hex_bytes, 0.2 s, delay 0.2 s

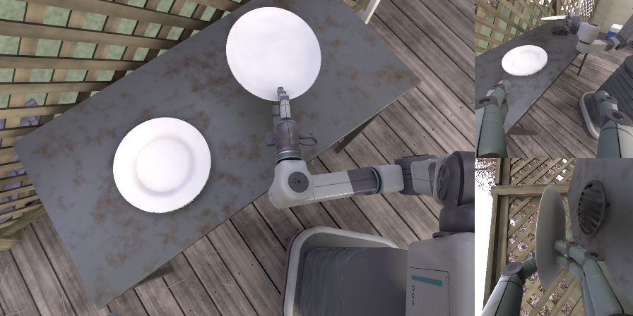R 90 699 356, -6 9 99, 1 100 -9, 0, tips 0 -9 145, 12 8 146, -12 8 146. L -172 610 -164, 26 58 77, 94 4 -34, 126, tips 0 75 145, 12 -74 147, -12 -74 147. Camera 855, -2 96 27, 100 3 0

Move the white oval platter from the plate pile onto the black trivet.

89080E8D07A385A80EFFF800800800800800800800800800800800800800800800000800800800800800800800800800
